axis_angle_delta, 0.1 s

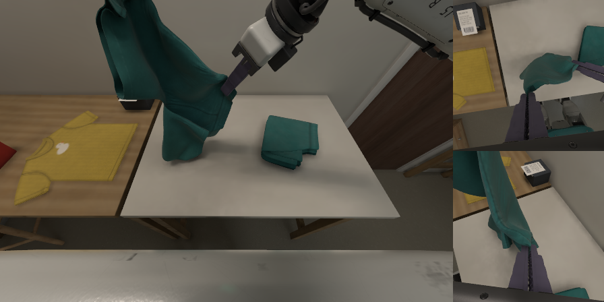R 485 -4 1073, 33 46 -82, 82 -57 1, 3. L 458 160 1249, 0 0 -100, -2 -100 0, 3. Base. Head 0 54. Camera 143 0 1292, 58 0 -81, 0 -100 0

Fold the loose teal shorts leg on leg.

right position: -0.2 -0.5 1.4; rotation: -0.57 0.29 0.77 5.2; gripper: 0.0
left position: -0.1 1.0 0.0; rotation: -0.01 0.00 -1.00 4.0; gripper: 0.0
head: 0.1 0.0
